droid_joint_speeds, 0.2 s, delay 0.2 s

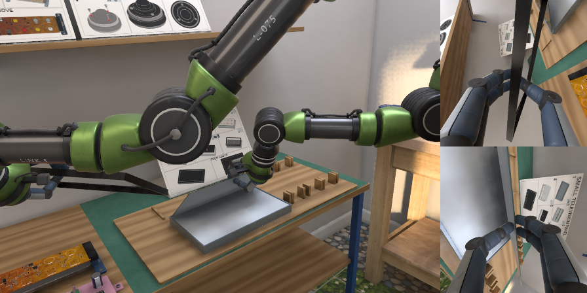R joints -59 19 74 -11 -81 46, 481 244 157, 80 19 -56, 55 13 83, 0, tips 0 -7 144, 12 9 147, -12 9 147. L joints 73 37 58 34 -106 -104, 412 680 300, 77 -58 -25, -20 15 -97, 0, tips 0 8 144, 12 -6 146, -12 -6 146. Torso joints 766. Base. Camera -316 576 556, 89 -32 -33, -36 -93 -6

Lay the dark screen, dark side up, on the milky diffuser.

[0.08, 0.12, -0.27, 0.28, -0.13, -0.10, 0.65, 0.000, -0.106, 0.003, 0.000, 0.057, 0.006, 0.000, 0.063, 0.006, 0.00, 0.00, 0.01, 0.00, 0.00, 0.00, 1.00, 0.000, 0.000, 0.000, 0.000, 0.000, 0.000, 0.000, 0.000, 0.000, 0.000, 0.000, 0.000, 0.00]
